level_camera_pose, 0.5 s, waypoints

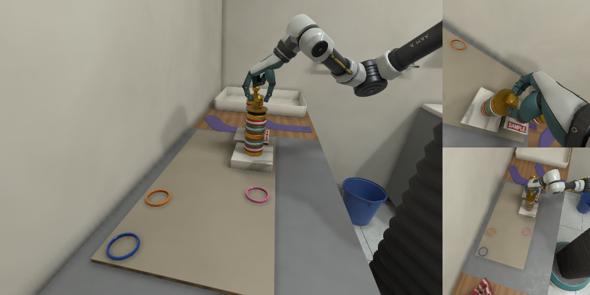R 126 186 736, 0 100 1, -94 0 33, 36, tips 15 21 124, 24 72 125, 6 72 126, -10 42 58, -22 40 53. Base. Camera 438, 1 45 89, 100 -2 0
R531546434500600501406500533036t500500500i500500500m500500500r500500500l500500500 B500500500

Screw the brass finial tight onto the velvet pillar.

R531546433500600500400500500037i500501500r500499506l501499505
